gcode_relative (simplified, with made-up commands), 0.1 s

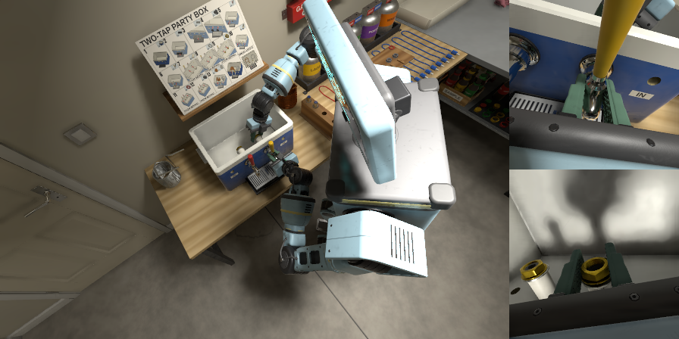R 463 -233 147, 24 24 -94, -65 -68 -34, 30. L 363 -144 163, 69 -63 -36, -68 -74 0, 23. Base. Camera 175 386 1079, 24 -42 -87, -96 -22 -16

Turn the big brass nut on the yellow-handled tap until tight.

T1 G91 G1 X-1.4 Y-1.6 Z0.0 A-6.2 B5.9 C-0.5 S0.0
T2 G91 G1 X0.0 Y0.0 Z0.0 A0.0 B0.0 C0.0 S0.0
